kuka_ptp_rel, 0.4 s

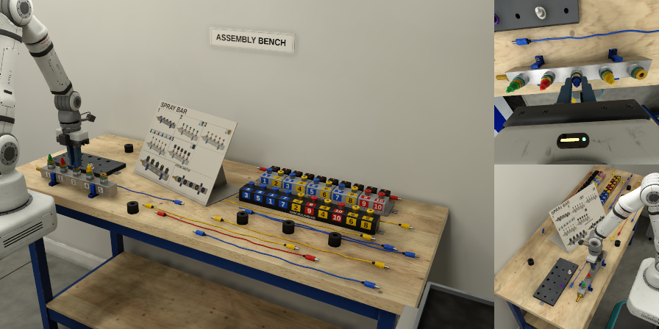R joints -12 18 136 0 27 13, 408 71 99, -1 0 -100, -1 -100 0, 18. Torso joints 547. Base. Camera -716 -1198 741, 82 43 -38, 47 -88 1

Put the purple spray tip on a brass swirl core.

PTP_REL {A1 -0.01, A2 -0.83, A3 -0.07, A4 0.00, A5 0.87, A6 0.01}
GRIP(22.9)
